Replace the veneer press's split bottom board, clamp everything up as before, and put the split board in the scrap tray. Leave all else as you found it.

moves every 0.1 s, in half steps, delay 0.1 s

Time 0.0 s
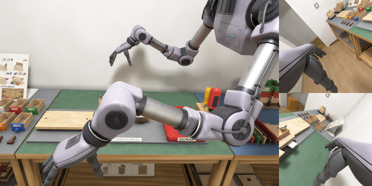C526 R474596544500600500400500495096t515488623i526605624m505606625r484606622l460602603e573580547 L464603339500600500600500505096t515512623i526395624m505394625r484394622l460398603e564576360

hold
Lm500502500
Lm500519499r501511501l501502501
Lm500544485r504542494l505524507
Li500501500m500556462r505563467l511553495
Lm500542456r504552447l512561467
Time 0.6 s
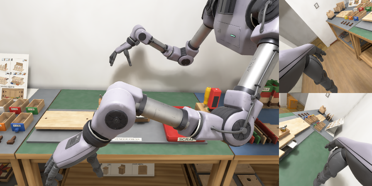C526 R474596544500600500400500495096t515488623i526605624m505606625r484606622l460602603e573580547 L464603339500600500600500505087t515512623i526395624m505427618r486422621l463412609e564576360

Lm500519468r501524456l507540454
Lr500504478l502511465
Lm500501494r500501493l499498484
Lm500500495r500500495l500499494
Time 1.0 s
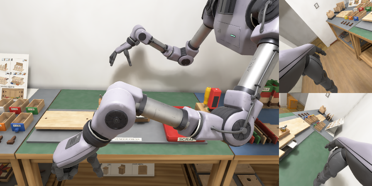C526 R474596544500600500400500495096t515488623i526605624m505606625r484606622l460602603e573580547 L464603339500600500600500505071t515512623i526396624m505457579r489460571l473464566e564576360

Rm500498500 Ll500500496
Rm500481499r501490501l500498501 Lr500499498
Rm500456485r504458494l505476507
Rm500444462r505437467l511447495
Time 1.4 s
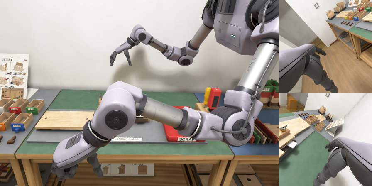C526 R474596544500600500400500495096t515488623i526605624m505595625r484600622l461600604e573580547 L464603339500600500600500505071t515512623i526396624m505457574r489460566l473462560e564576360

Ri500499500m500458456r504448447l512439467
Rm500481468r501476456l507460453
Rr500496478l502489465
Ri500501500m500499494r500499493l499502484
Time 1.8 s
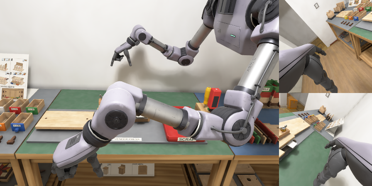C526 R474596544500600500400500495071t515488623i526604625m505544582r489540575l474537577e573580547 L464603339500600500600500505071t515512623i526396624m505457574r489460566l473462560e564576360

Rm500500495r500500495l500501494
R500496500 L500496500
R500486500e500486500 L500486500e500486500
R500474500l500500499e500472500 L500474500e500472500
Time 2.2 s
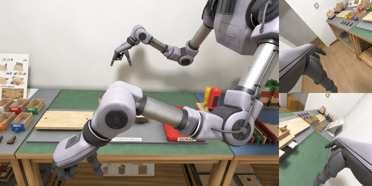C526 R474595544500600500400500495072t515488623i526605624m505543574r489540566l473537560e573580547 L465603339500600500600500505071t515512623i526396624m505457574r489460566l473462560e564576360

R500462500e500462500 L500460500e500460500
R500452500e498456501 L500452500e499458498
R500448500e497456503 L500450500e497456499
R498456501e498458501 L500456500e499458498
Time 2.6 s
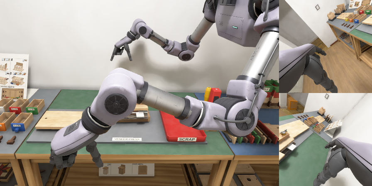C526 R474585544500600500400500495072t515488623i526605625m505543574r489540566l473538560e573572548 L464593339500600500600500505071t515512623i526396624m505457574r489460566l473462560e564568359

R500460500e500460500 L500460500e500460500
R500460500e500460500 L500460500e500460500
R500458500e500460500 L500458500e500458500
R500460500e500460500 L500460500e500460500
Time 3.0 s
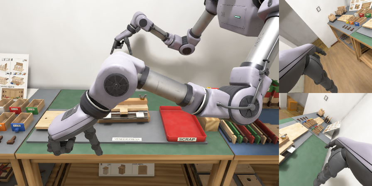C526 R474576544500600500400500495072t515488623i526605625m505543574r489540566l473538560e572563548 L464584339500600500600500505071t515512623i526396624m505457574r489460566l473462560e564559359

R500460500e500460500 L500460500e500458500
R500460500e500460500 L500460500e500460500
R500460500e500460500 L500460500e500460500
R500460500e500460500 L500460500e500458500
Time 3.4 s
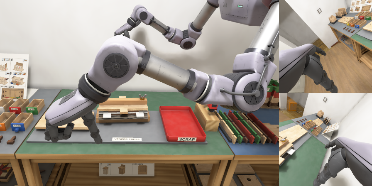C526 R474567544500600500400500495072t515488623i526605625m505543574r489540566l473538560e572554548 L465575339500600500600500505071t515512623i526396624m505457574r489460566l473462560e564551359

R500460500e500460500 L500462500e500458500
R500466500e503460497 L500466500e501460502
R500480500e504468494 L500478500e501466504
R500492500
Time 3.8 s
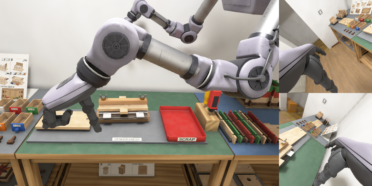C526 R474560544500600500400500495072t515488623i526605625m505543574r489540566l473538560e573545548 L464567339500600500600500505071t515512623i526396624m505457574r489460566l473462560e564542359

hold
hold
hold
hold
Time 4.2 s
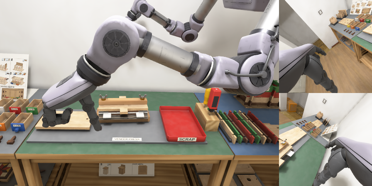C526 R474559544500600500400500495072t515488623i526605625m505543574r489540566l473538560e573543547 L465567339500600500600500505071t515512623i526396624m505457574r489460566l473462560e564540360

R502496493t500502501i500498501 L500496500t500498500i499506501
R501492485t500505501i499495501 L500492500t500495501i499509501
R501486474t500508501i499492501 L499486498t500492501i499511501
R501482470t500510501i499490500 L500482500t500491501i499511499
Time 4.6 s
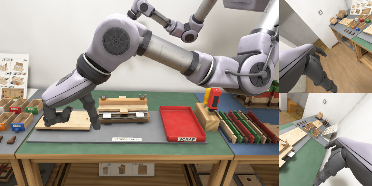C526 R474558542500600500400500495069t515489623i526603625m505543574r489540566l473538560e573544546 L465566339500600500600500505066t515510623i525401625m505457574r489460566l473462560e564539360

R502484471t500512501i499490500 L500484500t500490501i499511494
R501490480i499490496 L500490500t500489496i499511489
R501496491i499490491 Lt500488491i499510486
Rt500501496i500490487 Lt500489487i499509490
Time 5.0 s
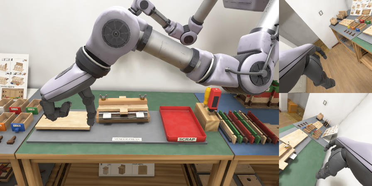C526 R475555536499600500400499495046t515504626i524587624m505543574r489540566l473538560e570546539 L464563339500600500600500505043t515495623i524418617m505457574r489460566l473462560e563539359

Rt500505492i499491488 L500500500t500491487i499509495
Rt500508488i499491492 Lt500491492i499510499
Rt500510486i499490497 Lt500490496i499510499
Rt500510490i499490499 Lt500490499i499505500
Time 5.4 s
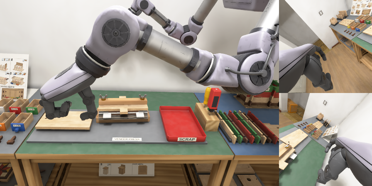C526 R475555536500600500400500495035t515509618i524576610m505543574r489540566l473538560e570546539 L464563339500600500600500505027t515484609i523429610m505457574r489460566l473462560e563539359

Rt500510495i499495500 Lt500490500i500504500
Rt500510498i500495500 Lt500499499i500503499
Rt500510500i500496500 Lt500505500i500501500
Rt500501499i500498499 Lt500503500i500501500
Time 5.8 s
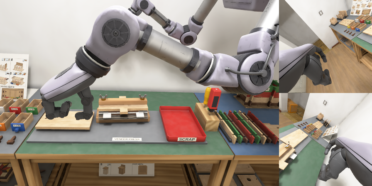C526 R475555536500600500400500495019t515522609i523567610m505543574r489540566l473538560e570546539 L464563339500600500600500505012t515473609i522436610m505457574r489460566l473462560e563539359

Rt500496500i500499500 Lt500497500
Rt500498500i500499500
Rt500503500 Lt500495500
Lt501497499i500504498
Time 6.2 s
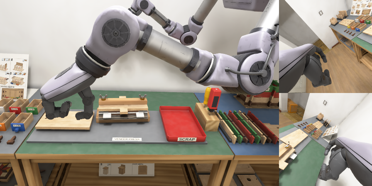C526 R475555536500600500400500495016t515523608i522564609m505543574r489540566l473538560e570546539 L464563339500600500600500505012t515474608i522436610m505457574r489460566l473462560e563539359

Rt500505500 Lt500501500i500500499
Rt501504499i500496499r500500499 Lt500501500
Rt500501500i500500501r500501500 L499500498t499499500i500498501
Ri500499500 L496498495497498503500t500498500
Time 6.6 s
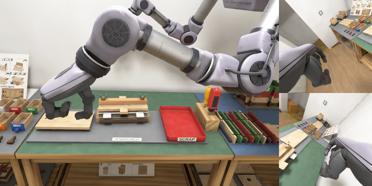C526 R475555536500600500400500495009t516529608i522562609m505543574r489540566l473538560e570546539 L464563339500600500600500505011t516473608i522437609m505457574r489460566l473462560e563539359

Rt499500501i500502501 L492498490493494509500
Rt500501500 L488498485491492514500
Rr500499500 L486494482488490518500
L483488479485488521500
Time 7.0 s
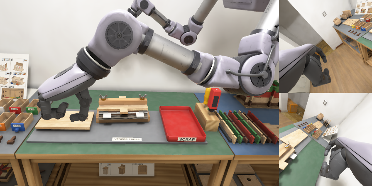C526 R475555536500600500400500495009t515529608i522563610m505543574r489541566l473538560e570546539 L462562336493600495599508509010t516471608i522437609m505457574r489460566l473462560e564540360

L482484477482488526500
L482478477479490530500
L482470481474492534500
L482464488472494539500
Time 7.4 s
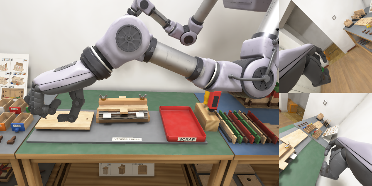C526 R475555536500600500400500495009t516529608i522563610m505543574r489540566l473538560e570546539 L458558331474594480595529515009t516471608i522437609m505457574r489460566l473462560e568542361

L486456497471498541500
L491448510467504543500
L494444528465512543500
L498444550465520542500
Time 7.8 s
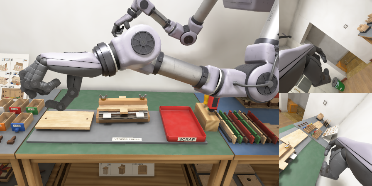C526 R475555536500600500400500495009t516529608i522563610m505543574r489540566l473538560e570546539 L454548330451579462583555507009t516471608i522437609m505457574r489460566l473462560e574546365

L504446571462526540500
L513454594461534539500
L520468617463544532500
L530484638463552525500
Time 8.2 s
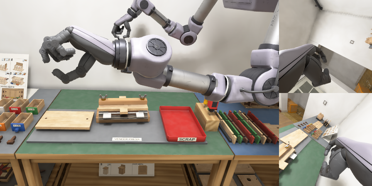C526 R475555536500600500400500495009t516529608i522563610m505543574r489540566l473538560e570546539 L454536344424548456562575475009t516471608i522437609m505457574r489460566l473462560e582550370

L540504652462556517500
L553528664462564508500
L567552667463568499500
L578572661462568491500
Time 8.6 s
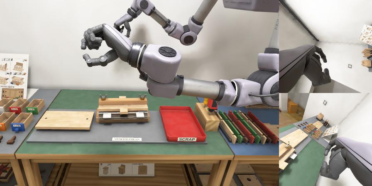C526 R475555536500600500400500495009t516529608i522563610m505543574r489540566l473538560e570546539 L462535378406527481533568434009t516471608i522437609m505457574r489460566l473462560e592553375

L590588654464566484500
L601602639463566476500
L610610618462562470500
L617616596460558464500
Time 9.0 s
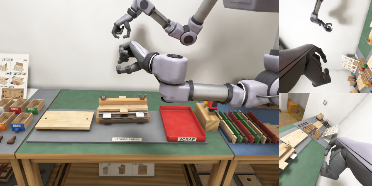C526 R475555536500600500400500495009t516529608i522563610m505543574r489540566l473538560e570546539 L485557416411541521497540408009t516471608i522437609m505457574r489460566l473462560e601555381

L619616574463552459500
L620612550463546454500
L619600529465540454500
L615590515466536455500
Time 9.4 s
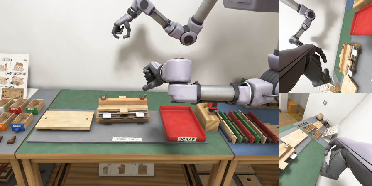C526 R475555536500600500400500495009t516529608i522563610m505543574r489540566l473538560e570546539 L512583431438571532472518406009t516471608i522437609m505457574r489460566l473462560e609555386

L608576503468530457500
L596560493471522460500
L583548487473518463500
L574538486476514466500
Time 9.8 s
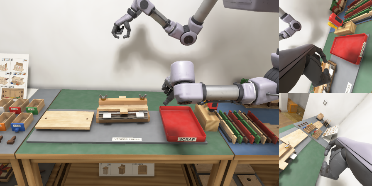C526 R475555536500600500400500495009t516529608i522563610m505543574r489540566l473538560e570546539 L535599431468592522457507410009t516471608i522437609m505457574r489460566l473462560e614555389

L559528486481512473500
L545518489485508478500
L529510493490504485500
L518506495495502491500
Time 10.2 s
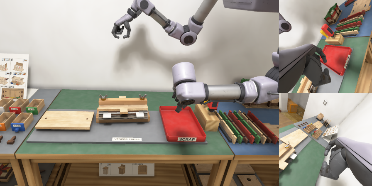C526 R475555536500600500400500495009t516529608i522563610m505543574r489540566l473538560e570546539 L548605427487599511452503413009t516471608i522437609m505457574r489460566l473462560e616555392

L507502497497502497500
hold
hold
hold
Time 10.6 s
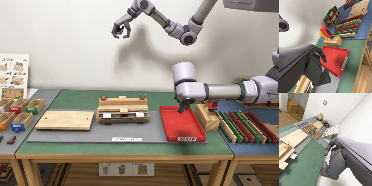C526 R475555536500600500400500495009t516529608i522563610m505543574r489540566l473538560e570546539 L550605427489599509451503413009t516471608i522437609m505457574r489460566l473462560e616555392

hold
R498500501501502502500
R496500506501506504500
R494498511501512508500
R491498516501518513500
R489496521502522516500
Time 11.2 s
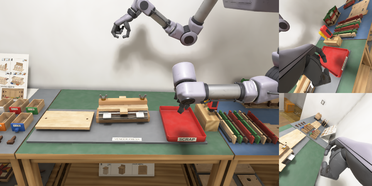C526 R474555537498600501400498498009t516529608i522563610m505543574r489540566l473538560e571547539 L550605427489599509451503413009t516471608i522437609m505457574r489460566l473462560e616555392

R487492527504524522500
R486486531505528528500
R489480532504530533500
R489472532506528538500
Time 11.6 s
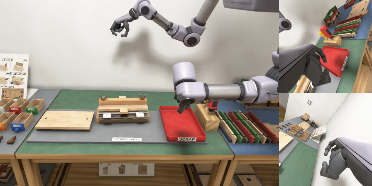C526 R471554543484599504403483515009t516529608i522563610m505543574r489540566l473538560e575548538 L550605427489599509451503413009t516471608i522437609m505457574r489460566l473462560e616555392

R492466529510524541500
R497458520510520548500
R503450507511514550500
R510446492513506551500
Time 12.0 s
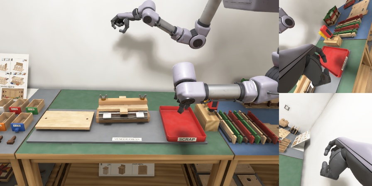C526 R468545550453587516419451533009t516529608i522563610m505543574r489540566l473538560e583551536 L550605427489599509451503413009t516471608i522437609m505457574r489460566l473462560e616555392

R515444473515496550500
R521450449516486547500
R527460425516474541500
R533476402517464532500
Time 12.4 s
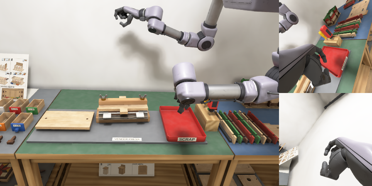C526 R470532545426563523442422525009t516529608i522563610m505543574r489540566l473538560e594552533 L550605427490599509451503413009t516471608i522437609m505457574r489460566l473462560e616555392

R539496384518456523500
R545520369515448511500e558494495
R556546362514444499500e558492495
R566570361514444486500e556490495
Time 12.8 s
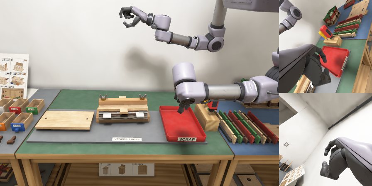C526 R476530524412547509453412502009t516529608i522563610m505543574r489540566l473538560e607552530 L550605427490599509451503413009t516471608i522437609m505457574r489460566l473462560e616555392

R574594370513446473500
R587614382515446462500
R596626400514452454500
R604632421515460449500
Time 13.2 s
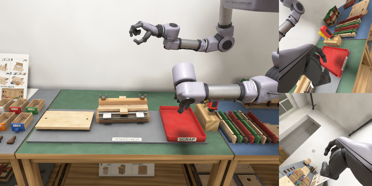C526 R491547494422559482446420473009t516529608i522563610m505543574r489540566l473538560e619550528 L550605427489599509451503413009t516471608i522437609m505457574r489460566l473462560e616555392

R609632438515468445500
R609624460517474444500
R607612478517482444500
R606602491516488447500
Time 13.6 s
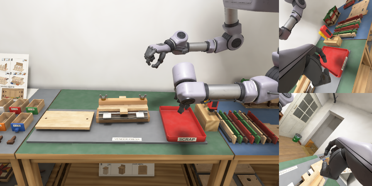C526 R518579477460588474429453447009t516529608i522563610m505543574r489540566l473538560e629547525 L550605427490599509451503413009t516471608i522437609m505457574r489460566l473462560e616555392

R596584499516492453500
R584568506515496460500
R570554509513498467500
R557542510513498472500
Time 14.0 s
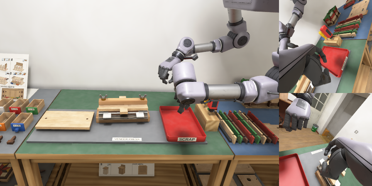C526 R541599477495599484422486440009t516529608i522563610m505543574r489540566l473538560e636544524 L550605427489599509451503413009t516471608i522437609m505457574r489460566l473462560e616555392

R540528508509500479500
R521514505505500490500
R510506503502500495500
hold
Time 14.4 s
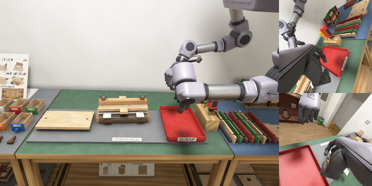C526 R550605479509599490421501439009t516529608i522563610m505543574r489540566l473538560e638543524 L550605427489599509451503413009t516471608i522437609m505457574r489460566l473462560e616555392

hold
hold
hold
B501501497
B504504491
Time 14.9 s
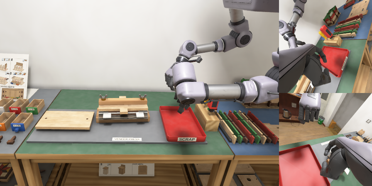C526 R551606479511599491421503439009t516529608i522563610m505543574r489540566l473538560e638543524 L550605427489599509451503413009t516471608i522437609m505457574r489460566l473462560e616555392

B507508484
B510512476
L499500498 B513515469
B516517463
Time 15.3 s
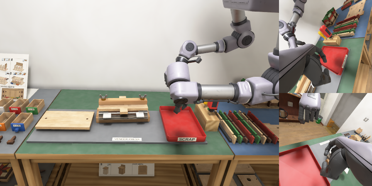C526 R550606478510599490418503443009t516529608i522563610m505543574r489540566l473538560e639543519 L546605426490599509447503415009t516471608i522437609m505457574r489460566l473462560e611555389

B520520456
R500500500 B522523450
B524526444
B527528438
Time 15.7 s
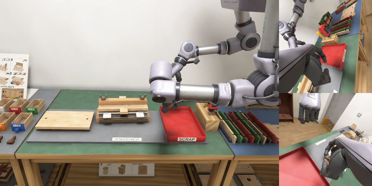C526 R545606476509599489410503456009t516529608i522563610m505543574r489540566l473538560e639543506 L533605426491599511435502424009t516471608i522437609m505457574r489460566l473462560e595555380

B530531432
B532532429
B533533426
B535535422
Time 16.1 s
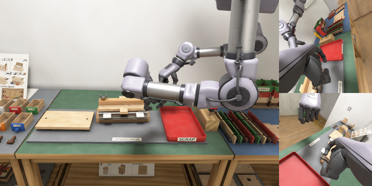C526 R539606475506599487403503475009t516529608i522563610m505543574r489540566l473538560e637543486 L517605428494599512420502440009t516471608i522437609m505457574r489460566l473462560e568555371

B536536421
B537536418
B538537417
B538537416
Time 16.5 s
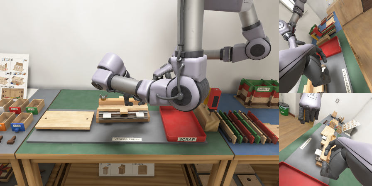C526 R530606476503599486400503500009t516529608i522563610m505543574r489540566l473538560e628543462 L497605435497599513408502461009t516471608i522437609m505457574r489460566l473462560e534555367

B538537416
B537537417
B536536420
B535535423
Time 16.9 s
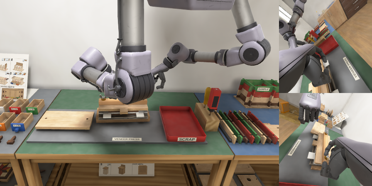C526 R522606478499599486403503525009t516529608i522563610m505543574r489540566l473538560e613543440 L480605447500599514401502485009t516471608i522437609m505457574r489460566l473462560e498555372

B534534424
B532532428
B531531430
B528528437
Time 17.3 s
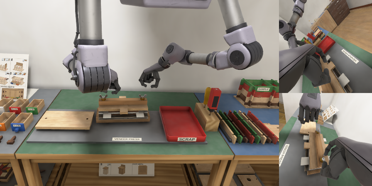C526 R515606482496599486411503546009t516529608i522563610m505543574r489540566l473538560e596543424 L468605461503599513400502508009t516471608i522437609m505457574r489460566l473462560e468555385

B525526442
B523524447
B520522454
B517519460
